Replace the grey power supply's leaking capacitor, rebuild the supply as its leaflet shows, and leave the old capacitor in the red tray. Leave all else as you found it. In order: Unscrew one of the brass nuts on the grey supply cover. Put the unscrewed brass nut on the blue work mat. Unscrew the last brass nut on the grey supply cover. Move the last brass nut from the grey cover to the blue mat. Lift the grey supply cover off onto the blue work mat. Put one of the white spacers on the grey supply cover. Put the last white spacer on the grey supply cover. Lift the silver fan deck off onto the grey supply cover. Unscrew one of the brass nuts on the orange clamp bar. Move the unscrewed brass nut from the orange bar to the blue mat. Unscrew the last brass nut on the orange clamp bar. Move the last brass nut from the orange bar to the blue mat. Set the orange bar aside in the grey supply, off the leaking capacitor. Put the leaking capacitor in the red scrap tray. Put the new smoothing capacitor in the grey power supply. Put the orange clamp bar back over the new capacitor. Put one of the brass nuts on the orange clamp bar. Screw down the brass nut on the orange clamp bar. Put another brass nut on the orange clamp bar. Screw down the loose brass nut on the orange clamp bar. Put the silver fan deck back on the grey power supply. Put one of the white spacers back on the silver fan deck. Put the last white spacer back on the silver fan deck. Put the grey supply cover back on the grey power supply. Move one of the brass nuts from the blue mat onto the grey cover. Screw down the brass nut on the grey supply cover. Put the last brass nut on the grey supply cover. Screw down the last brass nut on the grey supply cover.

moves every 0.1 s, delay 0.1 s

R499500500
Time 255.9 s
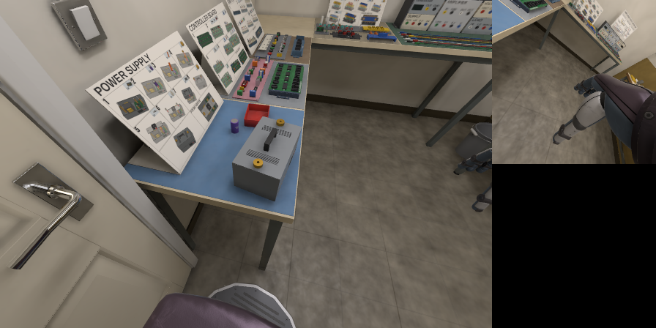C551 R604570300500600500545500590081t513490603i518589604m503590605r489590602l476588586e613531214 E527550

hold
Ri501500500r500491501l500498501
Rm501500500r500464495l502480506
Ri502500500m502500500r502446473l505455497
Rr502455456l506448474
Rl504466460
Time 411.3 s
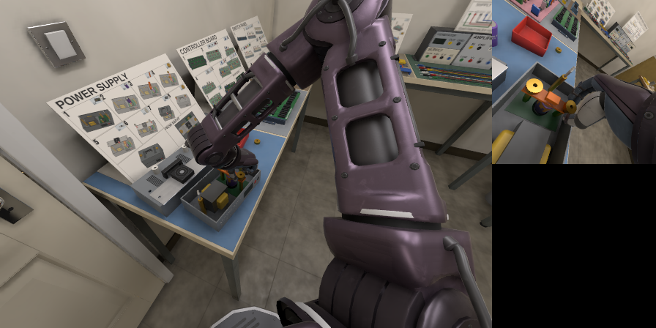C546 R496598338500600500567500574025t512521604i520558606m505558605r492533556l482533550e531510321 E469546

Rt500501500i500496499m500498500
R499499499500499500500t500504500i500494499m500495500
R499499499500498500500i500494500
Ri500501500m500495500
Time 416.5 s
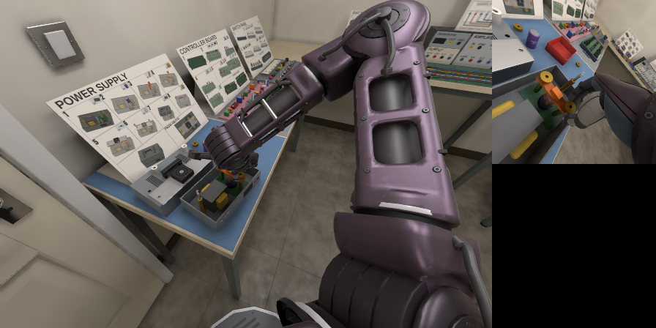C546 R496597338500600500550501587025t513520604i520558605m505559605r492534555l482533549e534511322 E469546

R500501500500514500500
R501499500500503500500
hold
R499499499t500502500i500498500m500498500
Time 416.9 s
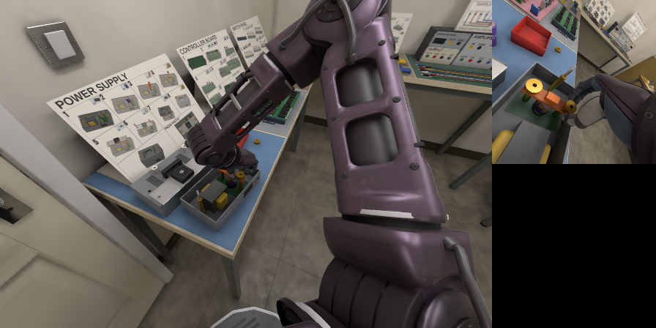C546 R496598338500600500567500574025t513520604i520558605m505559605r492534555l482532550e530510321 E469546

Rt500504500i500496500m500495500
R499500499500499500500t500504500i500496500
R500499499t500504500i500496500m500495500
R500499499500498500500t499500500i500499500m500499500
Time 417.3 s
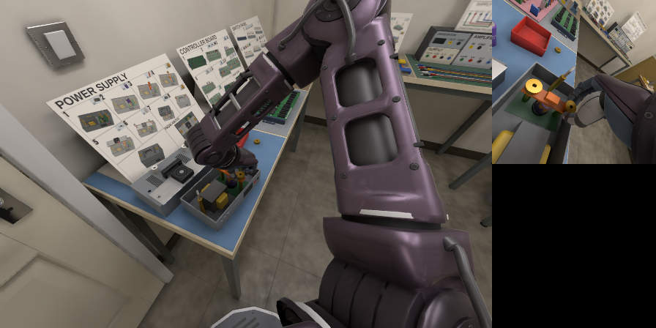C546 R496598338500600500567500575020t513523604i520555605m505555606r492534555l482532550e530510321 E469546

Rt500506498i499497499m500497498l500500499
R499500499500498500500t501512496i499495498m500495497r500500497l501500498
R499500499500490500500t501514496i499494498m500494497
R499499499500478500500l501501498
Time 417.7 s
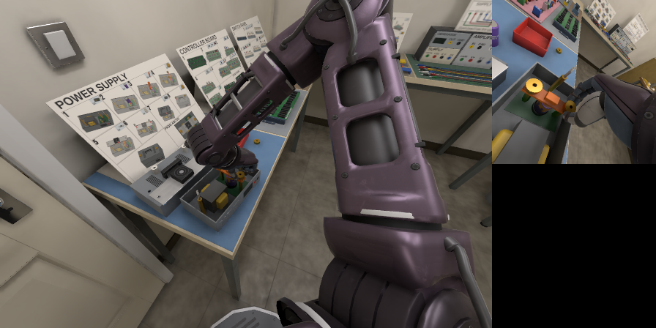C546 R496598338500600500564500577018t513524604i520554605m505554605r492534554l482533549e531510321 E469546

R500499499500463500500m499493498r500500498l501500498e532504501
R500499499500451500500r500500498e552514502
R500499499500443500500i499494498r500500498l500500498e568525501
R499499499500440501500e577538496
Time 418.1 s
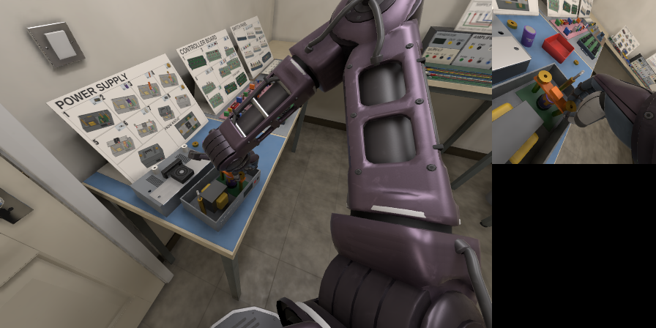C546 R496598338500600499516501599017t513524604i520554605m505554605r492534551l483533547e550514322 E469546

R499499498500441501500r500500498l500500498e578549490
R499500498501444501500e569554485
R500500499501447500500e551543483
R500500499501450500500t500512497r500501498l500501499
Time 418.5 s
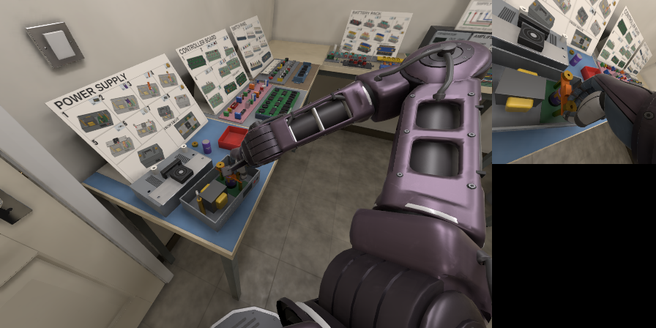C546 R495598338500600499441501581017t513525604i519554605m504554605r492534549l482533545e575532317 E469546

R499499499500453500500e520519490
R499499499500455500500e512521496
R500500499500455500500e505521501
R499500499501453500500t499513496m501495498r500501499l500501499e497517506
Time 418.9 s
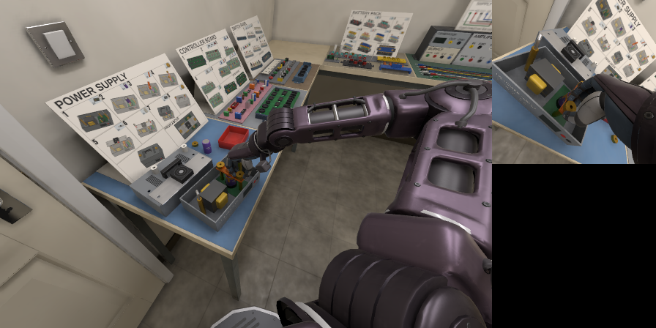C546 R495597338501600499405501531017t513525604i519555605m504553605r492534548l482534544e580540315 E469546

R499500499501449500500e488516512
R499500499500444500500t498511497i500494499
R499500499499442500500t499512496i500493498r499501499
R499500498500440501500m500493497e461499523
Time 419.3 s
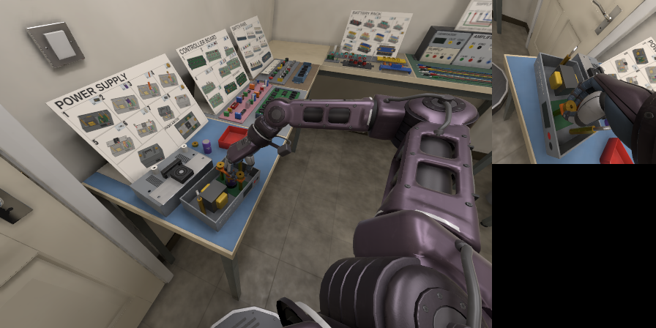C546 R496598338501600500404501472017t513525604i520555605m505555605r492535547l482535543e576544319 E469546

R499500498500446501500
R499500498500453500500i499495499e462489516
R499500498500461500500e462477512
R499499498501475500500e473475506
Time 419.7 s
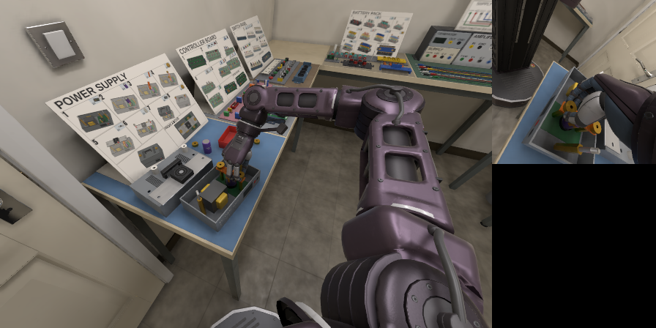C546 R495598338500600499448499415017t512524604i520553604m505554605r491536547l482535543e561543327 E469546

R500499499501489499500
Rt501514496m500495499
hold
hold
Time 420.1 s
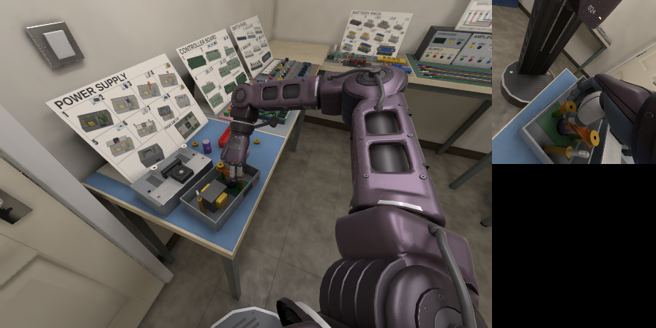C546 R496597338500600500468500405017t512524604i520554605m505554605r491536547l482535543e554536328 E469546

hold
hold
R500500498
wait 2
R500499498500502500500t501507498i499497499m500497498
R500499498500508500500t501500500i501500500m500499500
R500495498500528500500t500498500i500502500m500502500
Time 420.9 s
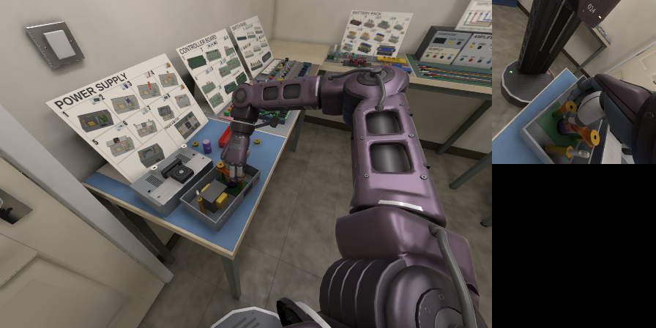C546 R496598338500600500464500407018t512523604i520554605m505554605r491536547l482535543e555537328 E469546

R500492498501549500500t500497500i500503500m500503500
R501493499501561500500e553511477
R500496499500563501500t500499500e547511476
R499498499500559501500i500501500m500502500r500499502l500500501
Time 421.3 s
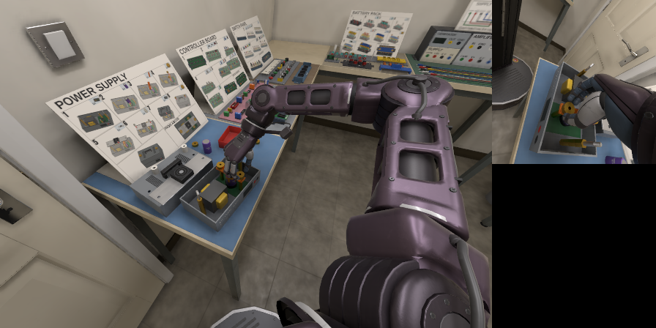C546 R496596338501600501416501446023t512521604i520556605m505557605r491536547l482535543e568538323 E469546

R498498499500553501500i500501500r500499503
R498499498500550500500m500501500l500498504
R499500498499548500500i500501500r500499505l500499503e515509490
R499500499500548501500l501498503e509514495
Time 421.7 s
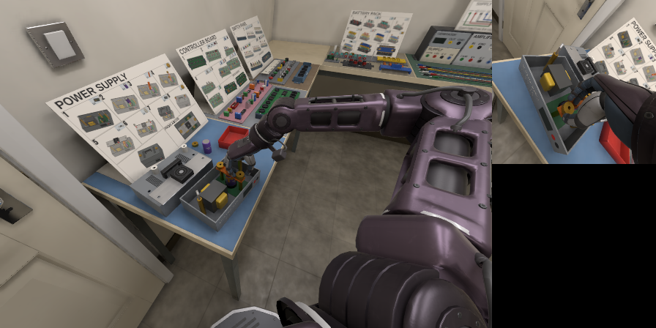C546 R496595338501600500403501523025t512520604i520557605m505558605r491535550l481533546e581540315 E469546

R500500501500551500500r500500503l501499503
R499499501500554500500r500500502
R498499500501558500500r500500502
R498499500501560500500l500500501e459481524
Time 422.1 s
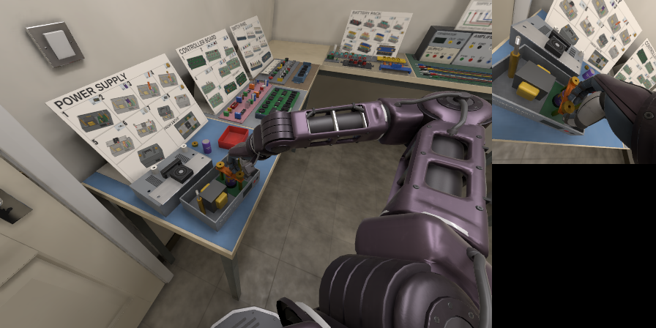C546 R496595338501600499442501582025t512520604i520558605m505558605r491534554l482532549e576541318 E469546

R497501499500561500500e438453523
R498501500500561500500r500500501l500500501e423431514
R500501501501561498500e416429502
R502503501501563498500e415442492
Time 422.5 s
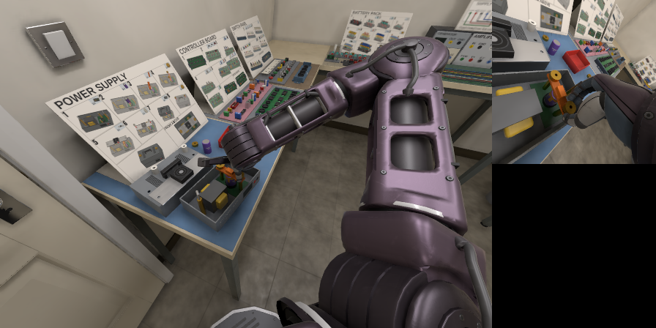C546 R495596338499600499520501598025t512520604i520558605m505559605r491534555l482532550e550520324 E469546

R502504501501558498500e427462489
R501502501501537499500e457481492
hold
hold
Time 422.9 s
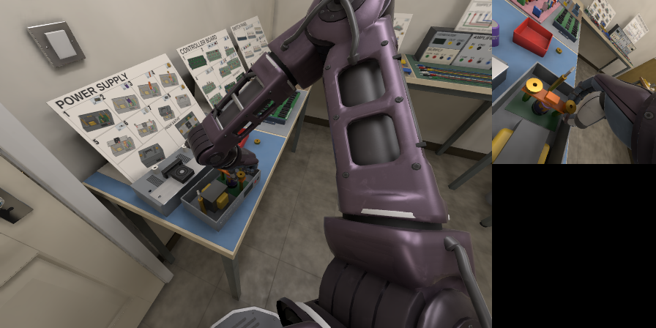C546 R496598338500600500567500574025t512520604i520558605m505558605r491534555l482532550e531510321 E469546

R500500499500500500500
Rt501502500i500499500m500498500
Rt501505500i500496500m500495500
R499499499500499500500
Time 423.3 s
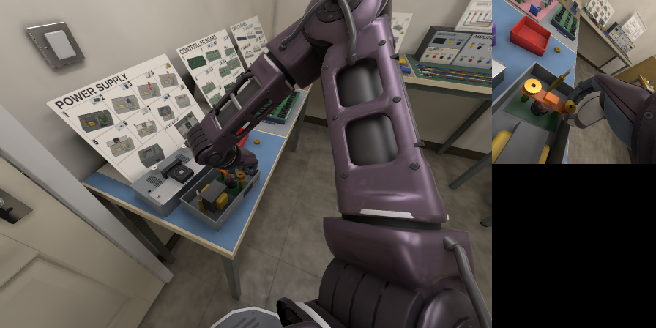C546 R496598338500600500567500574022t513522604i520557605m505557605r491534555l482532550e531510321 E469546

Rt500499500i500496500m500495500
R500499499500498500500t500501500i499500500m500499500
Rt500506499i499498500m500497499
R499499499500498500500t501513497i499496499m500496498r500500497l501501498
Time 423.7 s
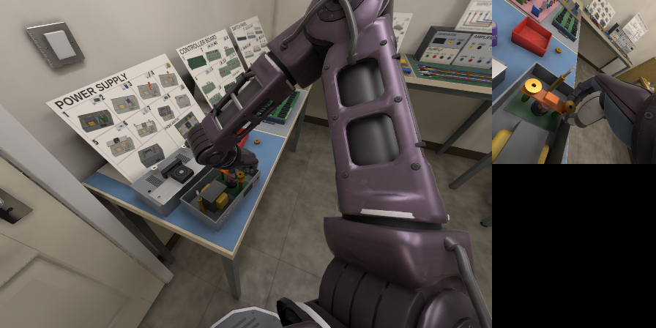C546 R496598338500600500565500576020t513522605i520555605m505554606r491534555l482532550e531510321 E469546

R499499499500490500500t501516495i499494498m500494497
R499499499500479500500
R500499499500464500500t502513496i499493498m500493497r500500498l501500498e532504501
R500499499500450500500t501509498i500494499m500495498r500500498e552514502
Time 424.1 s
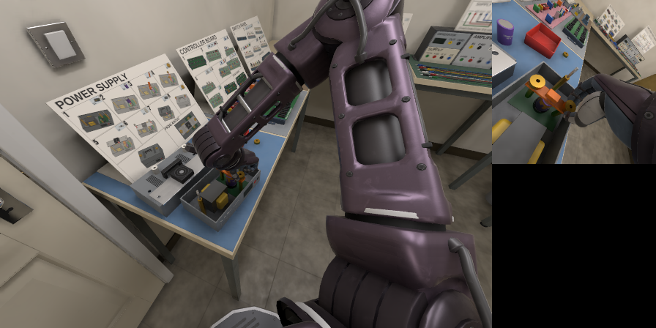C546 R496598338500600500550500587017t512524604i520555605m505554605r491534553l482533548e533510321 E469546

R499499499500442501500t501510498r500500498l500500498e569525500
R499499499500440501500t500511497m499494498r500500498l500500498e578537495
R499499498501441501500t501513496i499493498m499493498r500500498e578551490
R499500498501443500500t501514496i499492498r500500498l500500498e568554485
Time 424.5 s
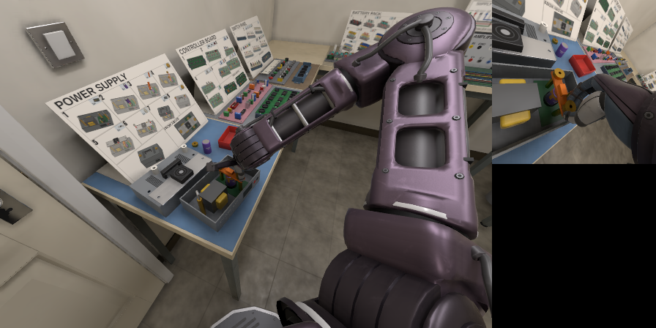C546 R496598338500600499466501594017t512525604i520555606m505554605r492534550l482533545e565523320 E469546

R499500498501447500500r500501498e551543483
R499500498500450500500l500501499
R499500498500454500500l500501499e518519491
R499500499500455500500e511520496
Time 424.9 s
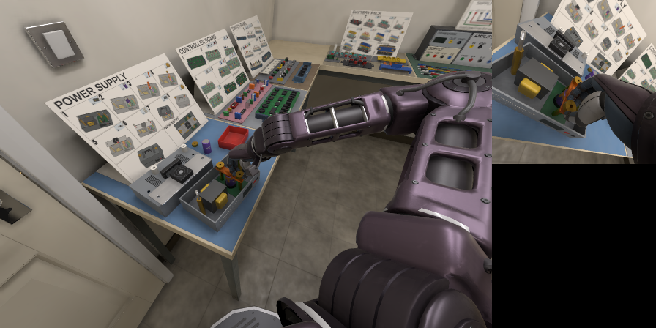C546 R496597338501600500414501551017t512525604i521555606m504554606r492535548l482534544e579536315 E469546

R500500499500455500500r500501499l500501499e505522501
R499500499500454500500e496520507
R499500498500450500500
R499500498500445500500
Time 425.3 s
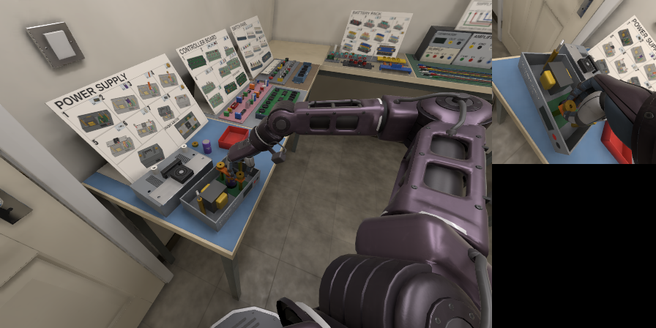C546 R496598339501600500400501491016t512525604i521555606m504553605r492536547l482535543e578543317 E469546

R499500498500441500500
R500500497500441500500
R500500497500447500500
R500500497500453500500e463491516
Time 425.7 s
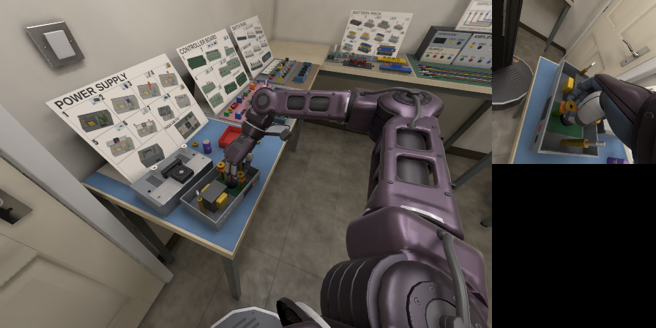C546 R496598338500600500429500429016t513525604i521554605m504554605r492536547l482535543e569544323 E469546

R499500497500460500500e462473511
R500499498500475500500
Re488488502
R501500498501498499500
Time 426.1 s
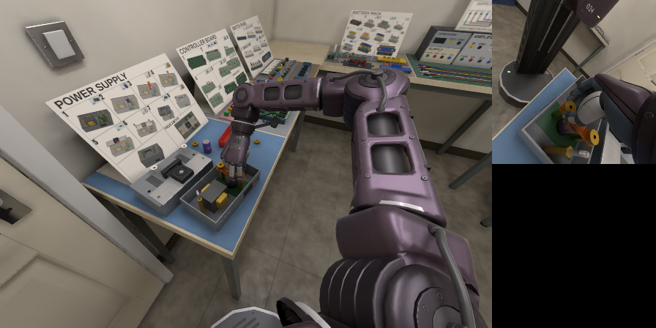C546 R496597338500600499468499405016t513524605i521553605m504552605r492536547l482535543e555537328 E469546

hold
hold
R501499499501503500500t500508498i499497499m500497499
R501498499500508500500t500501500i500500501m500499500
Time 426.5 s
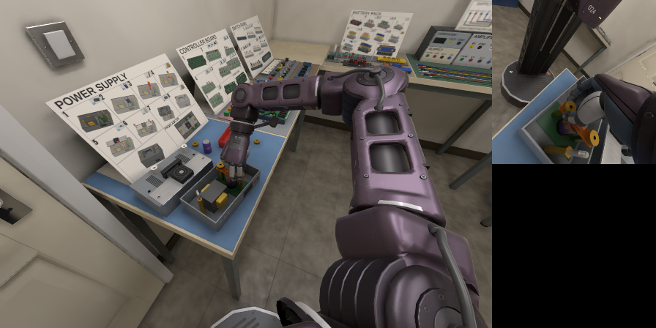C546 R496597338500600500467500406017t513524605i521553605m504553605r492536547l482535543e554537328 E469546

R501495498501528500500t500498500i500502500m500502500
R500493498501549499500t500496500i500504500m500504500
R501493499500561500500i500503499e550509478
R500496499500563500500
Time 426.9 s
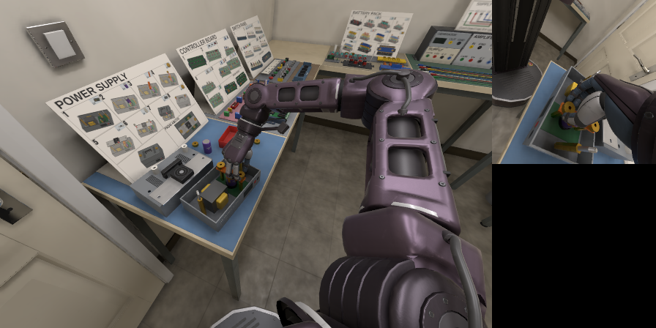C546 R496596338501600500422501437024t513520605i521557606m504557606r492536547l482535543e567538323 E469546

R499498499500558501500i500501500m500502500r500499502l500499502
R498498498500553501500r500499504l501498502
R499499498500548501500t500501500m501501500r500499503l501499504
R499500499500547500500i499500500r500498503e515510490
